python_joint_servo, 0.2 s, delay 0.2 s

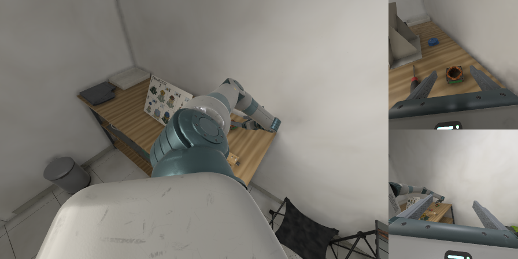R joints 21 38 36 125 -60 88 -4, 442 -310 1435, 35 93 -7, 89 -36 -27, 128. L joints 57 60 -95 66 42 -90 -43, 454 795 953, -33 77 -54, 92 39 0, 105. Torso joints 924. Base. Head 83 46. Camera 65 81 1651, 8 69 -72, 99 -12 0
right.servo_j([0.367, 0.671, 0.628, 2.186, -1.049, 1.529, -0.068])
right.gripper.move(0.128)
left.servo_j([0.988, 1.053, -1.663, 1.153, 0.728, -1.564, -0.750])
left.gripper.move(0.105)
torso.move(0.924)
base.move(0.000, 0.000, 0.000)
head.move(1.450, 0.805)

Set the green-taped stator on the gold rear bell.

left.servo_j([0.955, 1.023, -1.662, 1.062, 0.731, -1.513, -0.757])
